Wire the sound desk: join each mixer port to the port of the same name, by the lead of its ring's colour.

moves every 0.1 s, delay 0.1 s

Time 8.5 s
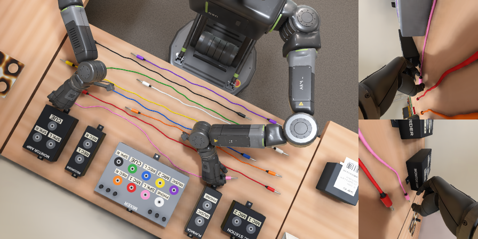C584 R389775300430567524468500405015t515526624i515568625m506543574r490540566l478539560e412724386 L541782227570567475534500594012t515473624i515434626m506457574r490460566l479461560e590720266

L501499510
L501499511
L501499510e498498500
L502498508500499500500e498497500
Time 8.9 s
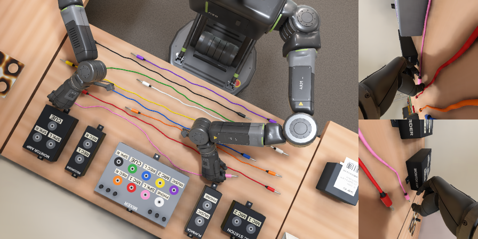C584 R389775300430567524468500405015t515526624i515568625m506543574r490540566l478539560e412724387 L541783231570567474534500594012t515473624i515434626m506457574r490460566l479461560e589720266

L502493504500498500500e498495500
L502487501500497500500t500502500i500498500
L502484499500493500500
L504485497500488500500
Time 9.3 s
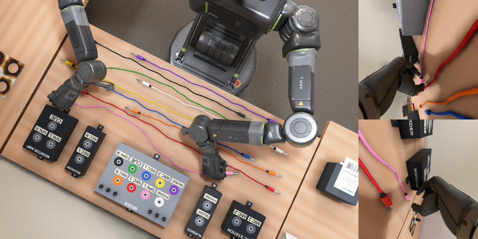C584 R389775300430567524468500405015t515526624i515568625m506543574r490540566l478539560e412725387 L541781233570567476532500595013t515473624i515434626m506457574r490460566l479461560e589718266

L505489496500483500500e486495502
L506493495500481500500e483492503
L506496495500482500500e482490504
L505498496500486500500e485491504
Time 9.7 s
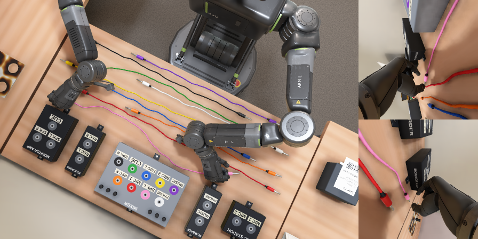C584 R389775300430567524468500405015t515526624i515568625m506543574r490540566l478539560e412725387 L543777232574567491513500599015t515474624i516432626m506457574r490460566l479461560e585716266

L504499498500492500500e490493503
Le495498501
hold
hold
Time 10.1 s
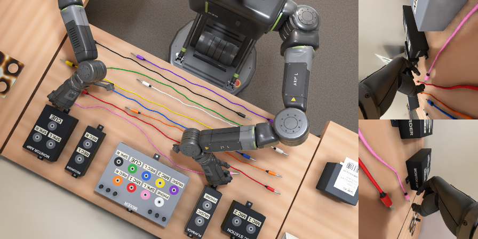C584 R389775300430567524468500405015t515526624i515568625m506543574r490540566l478539560e412724387 L544776231575567501499500600015t515474624i516432626m506457574r490460566l479461560e581713267

hold
R501505501t500501500 L502504499t500498500i500503500
R502512501t500505499i500496499m500500499r500500499l501500499 L503510499499499501500t500493499i500507498m500500498r500500498l500500498
R502517500t500501500i500500501m500500501r500501500l501500500 L503514499t500499500i499501500m500500501r499500500l500500499
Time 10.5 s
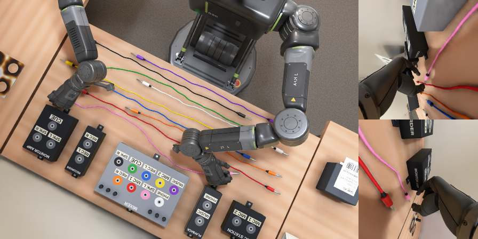C584 R389776300430567524468500405014t515526624i515568625m506543574r490540566l478539560e412725387 L544777231574567500500500600013t515473624i516433626m506457574r490460566l479461560e581714267

R502516500500499500500t500505501i500495501r500501500 L502512499t500496499i500504499m500500499r500500499
R501513500t500508501i500491501r500500501 L501510500t500500501i500499501m500500501r500500501l500500501
R501509501t500504500i500495499m500501499r500500499 L501508501t500497501i500504501
R501504501i500497500m500501500r500499500 L501504501i500503501
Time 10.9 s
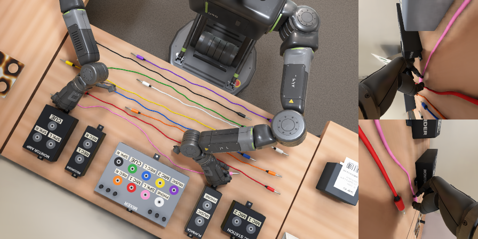C584 R389782300430567524468500405004t515533625i515561626m506543575r490540566l479539560e412727386 L544782230574567501499500600008t515470624i515436625m506457574r490460566l479461559e580717267

Rt500501500i500498500 Lt500495500i500506500
R502501500t501506498i501493498m500500499r500500499l500500499 L502501500t501498499i501504499
Rt501512497i502487496m500500497r500500497l500500497 Lt501493498i502509497m500500499r500500499l500500499
Rt502515495i503484494 Lt501488496i502514495m500500497r500500497l501500497
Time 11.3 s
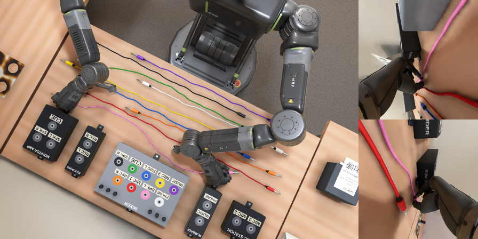C584 R389783300429567523468500405002t515535624i516559626m506544574r490540565l479539559e413728386 L544783230574567500499501600003t515466624i515439626m506457574r490460566l478461560e580718267

Rt501513496m500500497r500500497l501500497 L501501501t502485496i503516495
Rm500500497r500500497 Lm500500497r500500497l501499497
Rm500500497r500500497l501500498 Lt501488496m500500497r500500497l501500498
Rm500500497r500500497l500500498 Lm500500497l500500498
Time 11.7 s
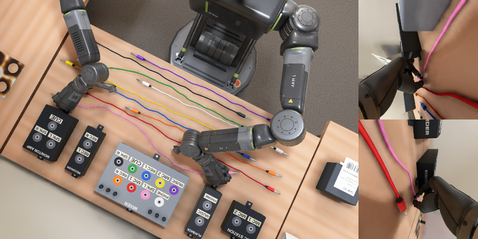C584 R389783300429567523468499405000t515536624i516558625m506544570r490540562l479539556e413728385 L544783230574567500499501600000t515464624i516441626m506456571r490460562l479460556e580718267

R502497501m500500497r500500497l500500498 L500497501m500500497r500500497l500500498
R504489500 L497490501m500500497l500500498
R507474496498501497500m500500497r500501498l500501498 L490475500501500504500m500500497r500499497l500499498
R508456490493504493500t501508498i501490497m500500497 L480456498500499510500t501491497i501510496m500500497l500499498e498475504
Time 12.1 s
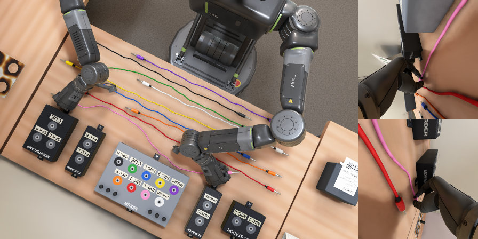C584 R390781300430567523468500405000t515536624i516558625m506544567r490540559l479540553e412727385 L543781230574567501499500600000t515464624i517442626m506456567r490460559l479460554e580717267

R507447484488507487500t501505498i500494498 L469446495499499518500t501495499i500506498m500500497e495464507
R504445476484509482500r499502499l500501499 L458445492498498524500m500499498r499499499l500499499e493466509
R499451471481511477500t501506498r499502500l500501500 L451451489498498529500m500499500r499498500e493478507
R495459468478512475500m500500501 L448460487498498532500t501493498e494488505
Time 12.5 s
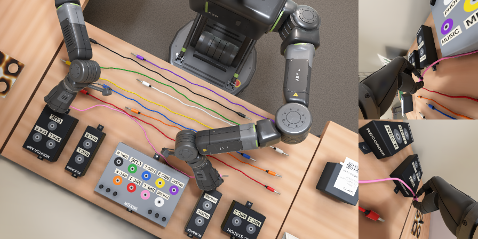C584 R393762292446583517459492409002t515534624i516558625m506545564r490541557l478541552e413722384 L529762228555584500497502600001t515465624i516442625m507456564r490459557l478459552e578706269

R492469468477512475500 L449470486498498533500t501492498i501507498r500499500e494498502
R491476469477512475500 L450475486498498534500t501490497i501509497r500500499e494507499
R490483471477512475500t501508498i501493498 L453483487498498534500t502489497i502510497m500500499e497513497
R489487472477512475500t501507498i501495498m500500499 L455488487498498535500t501488496i502512496r500499499e499514496
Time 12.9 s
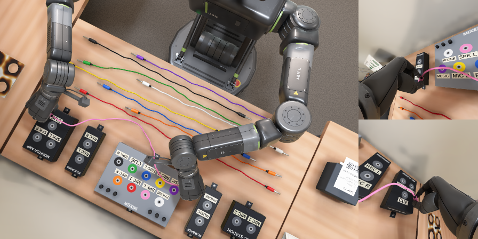C584 R391752279480598496440485421002t515534624i516558625m507545565r490542558l478541552e414719379 L507751222514599499493502600001t515465624i516442626m507455564r490458557l478459552e576704270

R489492474477512476500t501508498i501493498 L457493487497497534500t501487495i502513495r500499499e501514497
R489496475477513476500t501506498i501494498r500501499 L459497488497497534500i502514495m500500499l500500499
R489500477477513475500t501508498i501493498 L462502489498498534500
R490505478477512475500t501506498i501494498 L465506490498498534500
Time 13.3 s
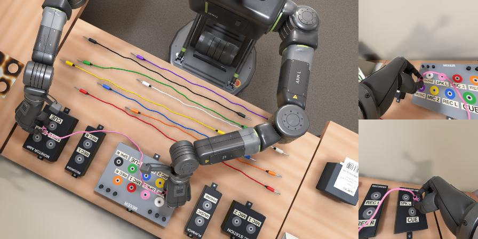C584 R387749267511594467423487438002t515535624i516558625m507545564r490543557l478541552e415722376 L488748216469595494488502599001t515465624i516443625m507455563r490457556l478458551e576709269

R491510481480511478500 L469512490498498531500t502486495
R494516484484509483500t501508498i501493498 L474518493498498524500
R496518489490506489500t501506499i501495499 L481521495499499515500
R499518494 L490519498499500507500
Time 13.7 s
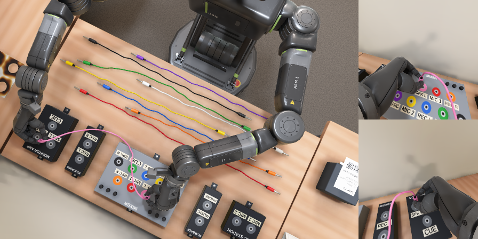C584 R385754258529577444413497451002t515535624i516558625m507545564r490543557l478542552e415729373 L475753212438578491485500599001t515465624i516443625m507455563r490457556l478459551e577720267

R500512498i501494498m500500501r500499501 L498513500t502491497i502509497e497507501
Rt501506498 L502507501t501494498i501505498e499502500
R502501501 Lm500500501r500500501l501500501
Lr500501501
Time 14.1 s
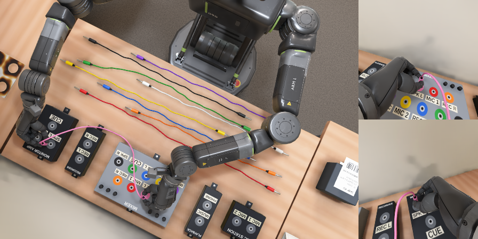C584 R384758257530575442412498452002t515535624i516558625m507545565r490542558l478542552e416732373 L473758212435575490485500599001t515465624i516442625m507455563r490457556l478459551e576723267

Lt501494499m500500502l501500502
L501499500
R502501501 L500502500500500501500
R503504500 L499505501
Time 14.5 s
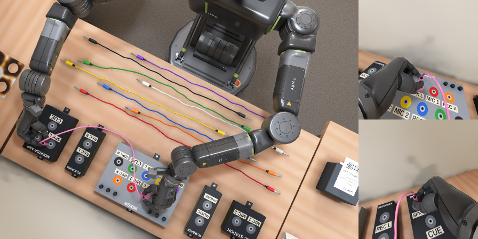C584 R384758257530575442412498452002t515535624i516558625m507545565r490542558l478541552e416732373 L473758211435575490485500599002t515465624i516442625m507455565r490458557l479459552e576724267

R503506500500500499500 L499507501
R502505500 L501506500500500501500
R501506500501500498500 L502507500501499502500
R501508500501500498500 L503508500501500503500
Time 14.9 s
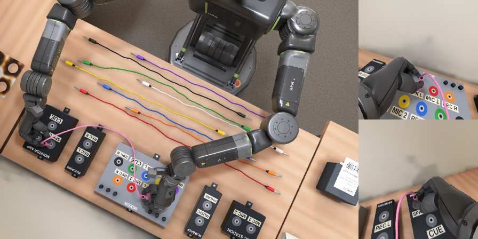C584 R384761257531575442412499452002t515535624i516558625m507545565r490542558l478541552e416733373 L472761211434574490485500599002t515465624i516442625m507455565r490458557l479459553e575725267

R501506500 L502507501
hold
hold
hold
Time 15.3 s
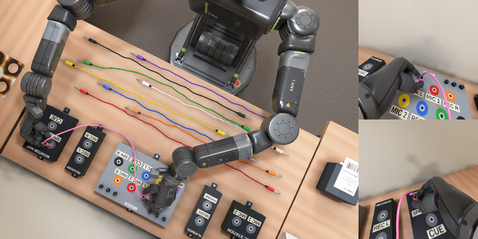C584 R384763257532575442412501452002t515535624i516558625m507545565r490542558l478541552e416734372 L472763211432573491486499599002t516465624i516442625m507455565r490458557l479459553e576728267

R501502500t502510497i501491497 L502502501500499501500t501489496i501509497
R501506500t502513496i502488496m500500499r500501499 L502506501500500502500t502486495i502512496m500500499l500500499
R501511500501500500500t502514496l500500499 L502511500500500503500t501487495r500499499
R501515500t501515495i502487495m500500498r500501498 L501515500t501485494i502516494m500500498
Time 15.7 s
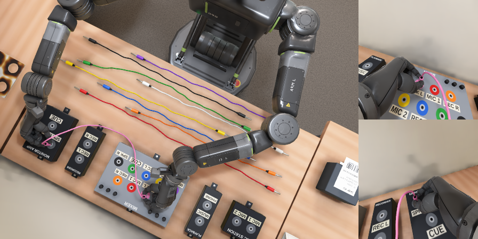C584 R384765257532575442412501452001t516535624i516558625m507545564r490542557l478541552e416734372 L473764211431572491485499599000t516464624i516442625m507455564r490458557l478459552e577728267

R501517499t501517494i502484494 L500518500t502482493i503519493
R502520499t501520492i503481492 L499520500t502479492i504521491e496508502
R502521498t501523491i504479491 L498521500501500500500t502476490i505523490r500500499l500500499
R501517499t502526489i505477489 L499517500t502473488i505525488
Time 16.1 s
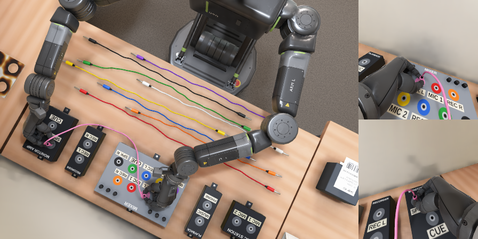C584 R384769257532575442412501452000t517536624i516557625m507545563r490543556l478542551e417736371 L473768211429570490485499599000t517464624i516443625m507455563r490457557l478459552e577732267

R501517498t501528487i505474487 L498518500t501472487i505526487
R501517498t501527488i505473487 Lt500473488i506527486
Li505527487
hold
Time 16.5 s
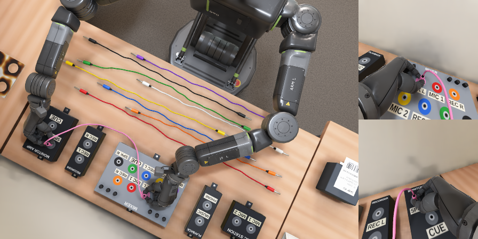C584 R384769257532574441412500452000t520536624i517557625m507545563r490543556l478542551e417737371 L473769212429569490485499599000t520464623i516444625m507455563r490457556l478459551e577732268

hold
R502510496t499514495i502486495 L496509500t499486495i502514494
R502504496t499500500i499500500 L496504500t499500500i499500500
R502501496t500499500i500501500 L496500500t500501500i499499500
R502497497t500499500i500502500 L497497500t500501500i500498500
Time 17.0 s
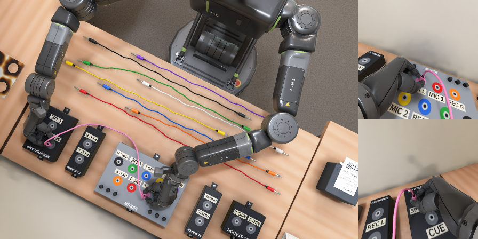C584 R384770257532575442412501452002t519534624i517557625m507545563r490543556l478542551e417737371 L473770211430570490485498599002t519466624i516443625m507455563r490457556l478459551e577732267

Rt501500499i500503500 L498494501t501500500i500498500
R502493501t501500499i500504500 L501493501t501501500i500498500
R501487505t499495499i499508500m500500503r500498503l500499501 L507490502t499507500i499493500m500501504r500501504l500501503
R499479509t497493500m500499504r500497504l501498505 L514487502t497507500i499492500
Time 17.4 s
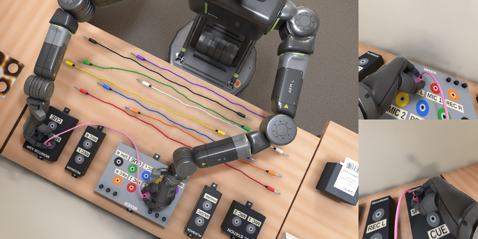C584 R384769256532576443412502452006t519531624i517560625m507545563r490543556l478541551e417736371 L472769211430571491485498599005t520468624i516440625m507455563r490457556l478459551e577732267

R499465517501500501500t496494501i498506501m500500507r500498506l500499504 L527479503500500499500t496505500m500501508r500503504l501502506e525486495
R501454525503498503500t497498501m500500506l500499503 L542472503499501495500r500501505l501501504e539480495
R506449531509495510500m500500506r500500502l500500502 L558470503497504486500m499499504r500501505e545472496
R512453532516492516500m500499504r500500502 L566474504496508476500m499500502r500500504l500500502e543470499
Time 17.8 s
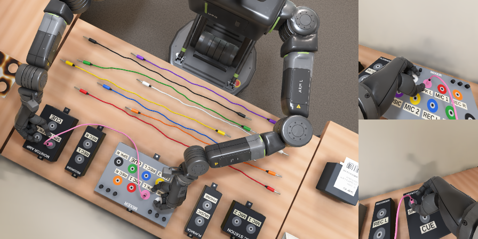C584 R383755264531578445413500451016t516525625i515568626m507544570r490540562l478540556e415731376 L484760212433573490486500599014t516474624i515433625m507457571r490460562l478461557e586726266

R518462530521491521500m499500502r500500502l501500502e498471508 L570481503495510469500t499500500m500500502e540468503
R521471528523490523500m499500502r500500502 L570487503494511466500m500500502r500500502l500500502e535471505
R523480527524490524500r500500502l500500502 L571492502494511465500m500500502e533474507
R524487527524489524500m500500501r500500502l500500502 L570495503494511465500
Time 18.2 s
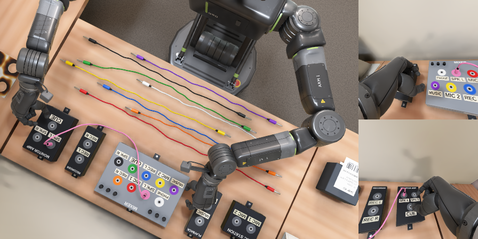C584 R389742276511595471421491440015t515526625i515568626m506543574r490540564l479539558e413721381 L512754214466593491500510600014t515474624i515432625m506457573r490460566l478461559e603715267

R526493527524489523500 L570499503494510465500
R527498527524490523500 L570502503494510465500
R527505526523490523500 L571506503494510466500e530491510
R528512526524489524500 L572510503494511465500e531494511
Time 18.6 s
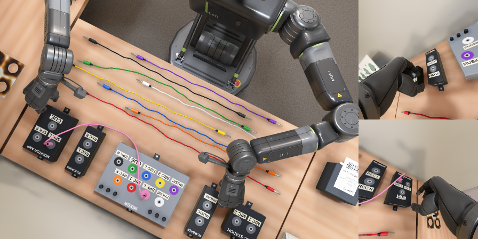C584 R397740288481598501434488426015t515526625i515568626m506543574r490540566l478539559e414715383 L540754215509598485519513597014t515474624i515432625m506457574r490460566l478461559e615708270

R528521526524489523500 L571515503494510466500e533499512
R528530526523490523500 L570520503494510466500e532504512
R525544524522491521500 L564527503494509468500e528508511
R522556522520492519500 L556533504495508471500
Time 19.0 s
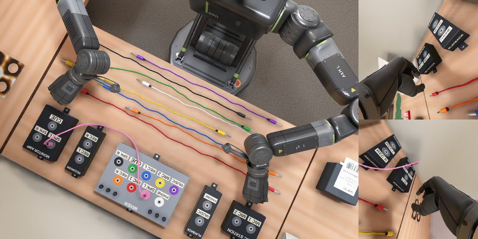C584 R406749300449582524448493415015t515526625i515568626m506543574r490540566l478539559e414714382 L569760216549583474538507592014t515474624i515432625m506457574r490460566l478461559e628708275

R516558516514494514500 L539534503496506480500
R510554510508496508500 L524531502498504488500
R504539504 L510522501499502495500
R501525502 L503513501
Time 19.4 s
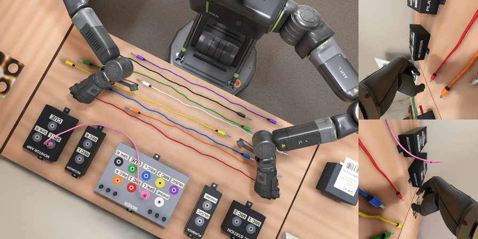C584 R411770305433567533456499410015t515526625i515568626m506543574r490540566l478539559e414721378 L584772217566568466545500589014t515474624i515432625m506457574r490460566l478461559e635713278

R500511501 L500506501
R500503501500500500500
hold
hold
hold
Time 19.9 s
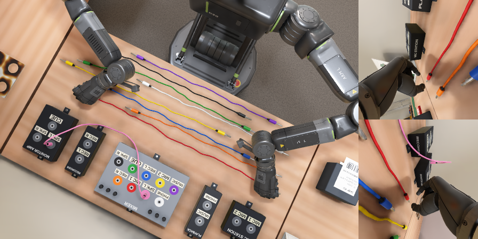C584 R411774305433567533456500410015t515526625i515568626m506543574r490540566l478539559e414723377 L584775217566567466546500589014t515474624i515432625m506457574r490460566l478461559e635714278

R500500501
R499500501 L499498501
hold
L499499501
L500499501
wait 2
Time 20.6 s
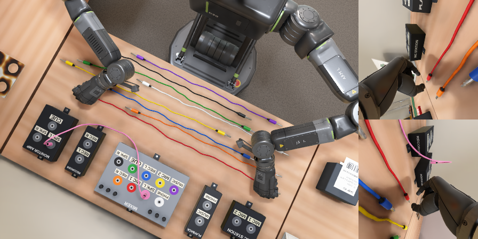C584 R411775305433567533456500410015t515526625i515568626m506543574r490540566l478539559e414723378 L584775217566567466546500589014t515474624i515432625m506457574r490460566l478461559e635714277

R500506501t500502500i500498500 L500506500t500499500
R500513501t500503500i500497500 L500513500t501494499i501505499m500500499r500500499l501500499
R500518500t500505499i501494499m500500499 L499518500t500497500i500503500m500500501r499500500l501500500e494503496
R500517500t499502500i500496500m500501500 L500517500t500497500m500499500r500500499
R500514501t500505500i501494500 L500513500t499501501i499499501r500500501
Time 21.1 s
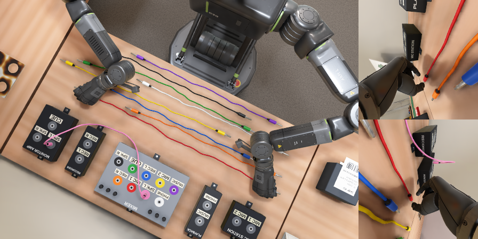C584 R411779305433567533456500410011t515528624i515565626m506543574r490540566l478539559e414725377 L584779217566567466546500589009t516470624i516435625m506457573r490460566l479461559e634716277

R500509501i500495500m500500501 L500509501t500497500i500504500
R501504501t500505500i500494500 L500505502500501500500t500496500i500504500m500500501
R501503501t500505500 Lt500495500i500505500
Rt501506499i501493498m500500499 Lt501496500i501506500
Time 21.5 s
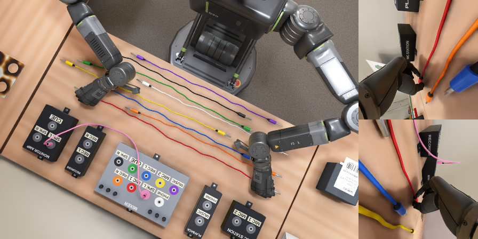C584 R411783305433567533456499410004t515533625i515560626m506544575r490540566l478539559e414727376 L584783216566567466546501589008t514469624i515436626m506456574r490460567l479461559e632717276

Rt501511496i502487495m500500497r500500497l501500498 Lt501496500i501507500
Ri502486495 L501503501t501497499i501506498r500500499
R501503502501500499500t501508497i502488496m500500497r500500497l501500497 Lt501491497i502512496m500500498r500500498l500500499
R501502502t501511497i502485495m500500497r500500497 Lt502486496i503518494m500500497r500500497l500500497
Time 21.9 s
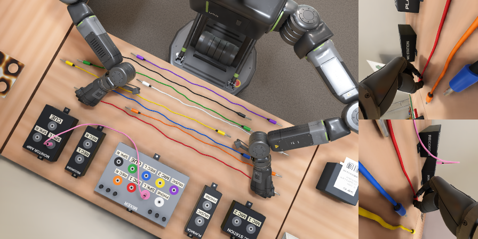C584 R411783305433567532456499410000t515536624i516559626m506544572r490540564l479539558e414727376 L584783216566567465546501589003t515465624i515437627m506456575r490460566l479461559e632717276

Rt502512496i503484494m500500497r500500497l501500498 Lt502487496r500500497
Ri503483494m500500497r500500497l500500498 Lm500500497r500500497l501500497
Rm500500497r500500497l500500498 Lt501489496i503517494m500500497r500500497
R502497502m500500497l500500498 L501501503m500500497r500500497l501499498
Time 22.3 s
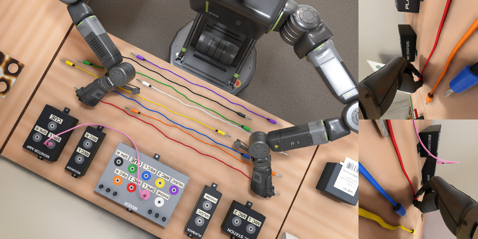C584 R411783305433567532456499410000t515537624i516559626m506544569r490540561l479540555e414727376 L583783216566567465546501589000t515461623i515439626m506456571r490460563l479461556e632717276

R503488501t501511496m500500497r500501497l500501498 L500497503m500500497r500500497l500500498
R504469498500500499500i503485495m500500497l500501498 L498490503501499500500
R506449495499501499500t501508498i502490497m500500497l500501498 L496481503500499501500i503515495m500500497r500499497l500500498
R509435492497501497500t501506499i501493498m500501498r499501499l500501499 L494473502500498504500t501492498i502510497m500500497l500499498
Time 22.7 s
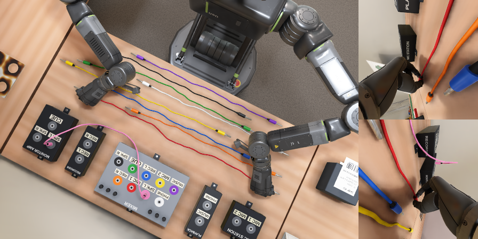C584 R411779305434567533456500410001t515535624i516557626m506544565r490541557l479540552e414725376 L583782217566567466546500589000t515462624i516440626m507456568r490460560l479460554e632717276

R511429489495502495500r499502500 L494470501500496507500t501495499i501507498m500500497
R512427484493503493500i500494498m500500501l500500501 L493469498499494510500r499498499l500499500
R514429479492504492500t500505498i500495498m500499502r500501501 L492470496499493512500e501490502
R516432473490504491500m500499503r500500502l501499502 L492470492499492514500r500499500e501490502
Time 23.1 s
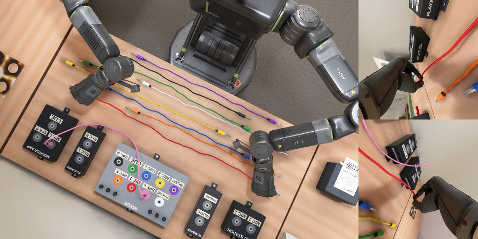C584 R415753300438573530453497412002t515534625i516558626m506545564r490542557l478541552e415715375 L580772217562572468542504591001t515464624i516440626m507456565r490459557l479459552e634714277

R518435469488504489500r500499502 L491471490498491517500e501490502
R520439464486505487500t501506499m500500502 L491472487498490519500e500495501
R522444459485506486500t501507498i501493498m500500501 L491473485498489522500e501497501
R524451453483507484500m500500499 L492476482498487525500
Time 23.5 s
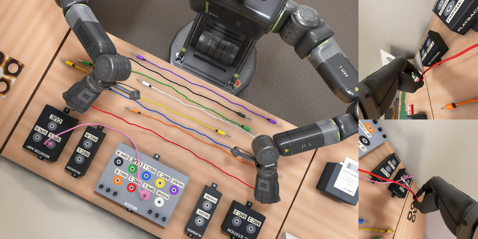C584 R423728288452585522447492415002t515534624i516558625m507544567r490542559l479540554e421705366 L577761213548583473529515595001t515464624i516440626m507456564r490458557l478459552e634710278

R525459449481507482500t501508498r500500499 L493479479497485527500
R525467447479508481500t501509497i501491497r500501498l500501499 L493482478497484529500
R525476446478508481500t502510497i502490497m500501498l500501498 L493484478497484530500t501492497m500500501
R524486447478508480500t502512496i502488496r500501498 L493487478497484530500
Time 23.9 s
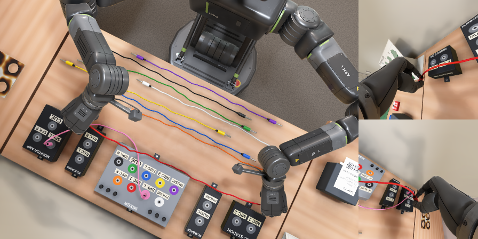C584 R434712268476597504437487424001t515535624i516558626m507544566r490542559l479541553e431699351 L572754205521595476503524597001t515464624i516440626m507456564r490458557l478459552e634711278

R523494448477508480500t501513496i502487495m500501498 L494491478497484530500t501493498e498504498
R522503450477509480500t501514496i502485495r500501499 L494495478497483530500
R521512452477509480500t502514495m500500499l500501499 L495497480497483531500
R520523454478508479500i502486495 L495501481497483531500
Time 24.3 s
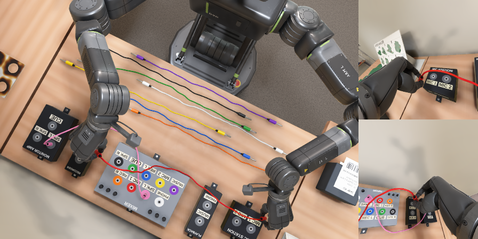C584 R445709246502597477425486436001t515535624i516557625m507545564r490543557l478541552e439701341 L569750195487595473472523593001t515464624i516440626m507456565r490458557l478459552e634713277

R518533457478508480500t502512496i502488495m500500499r500500499 L496503482497484531500
R516545463479508481500t502510497i502489496 L496507485497485528500
R514556469481507483500i502490497 L497510487498486525500
R510565477487505488500t502511497 L497512491498491517500
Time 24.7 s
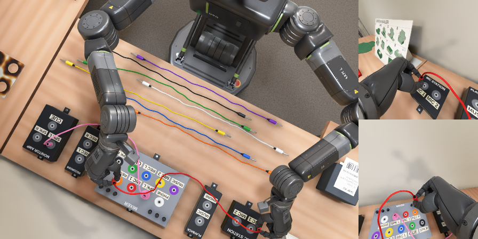C584 R454720227523583449415492448001t515535624i516557625m507545563r490543556l478542551e441713335 L566751187457582463445509583001t515464624i516440626m507456565r490458557l478459552e635718277

R507569485t502512496i502488496 L497512494499496508500
R505565493t501509498i501491497 L499511498e495502497
R502556498t501504499i500495498m500500501r500500501l501499501 L499510500
R500541501m500499503r500499502l501499502 L499507501
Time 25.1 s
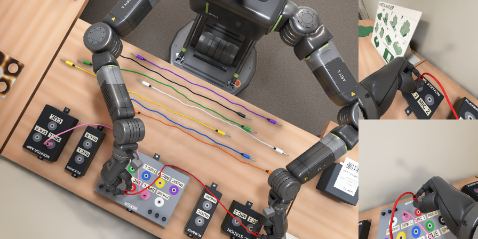C584 R458746219529574440412496452001t515535624i516558626m507545563r490543556l478542551e441729334 L565756184448574458438501578001t515464624i516440626m507456565r490458557l478459552e634721276

R499528502i500496499m500499504r500499503l501499503 L499505502
R500514501
R499505501t501506498i501495498m500500502r500499502
hold
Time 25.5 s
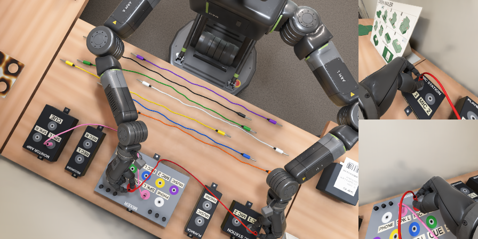C584 R458759219529574440412495452002t515535624i516558626m507544566r490542559l479541553e441735335 L565759184448574458438501578001t515464624i516440626m507456565r490458557l478459552e634722276

hold
Rt501506498i501493498
Rt501507498r500500499
Rm500500499
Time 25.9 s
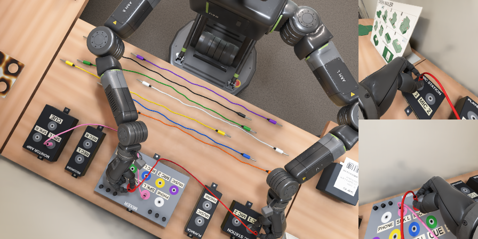C584 R458759219529574440412495452002t515535624i516558625m507544567r490541560l479541554e441736335 L565759184448574458438501578001t515464624i516440626m507456565r490458557l478459552e634722276

R500498502r500501499l500500499
hold
R499498502
hold
hold
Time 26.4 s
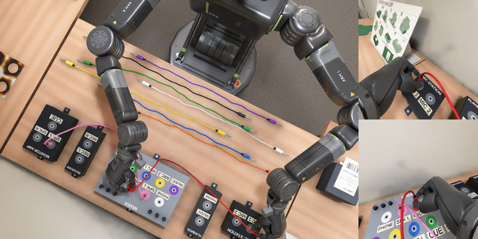C584 R458759219529574440412495452002t515535624i516558626m507544566r490542559l478541553e441736335 L565759184448574458438501578001t515464624i516440626m507456565r490458557l478459552e634722276

Li500506499
R501499501 L499499501
R502501501 L498501502500500501500
R502503500499500499500 L498502503501500501500t501494498i501506498r499500501l500500501
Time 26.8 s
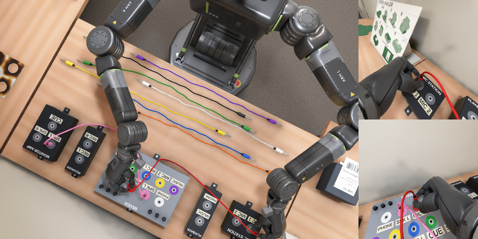C584 R457759219529574440412495452002t515535624i516558626m507544566r490542559l478541553e441735335 L565759184448574458438501578000t515463624i515440626m507456565r490458557l478459552e634722276

R501505501499500498500 L499504502501500501500t501496498i501505498m500500501
R500506501 L500505501502500501500r500500502l500501502
R498508502500500497500 L501507500503500502500t501495499m500500502
R498509502500500497500 L501507500503500503500t501493498i501506498m500500501
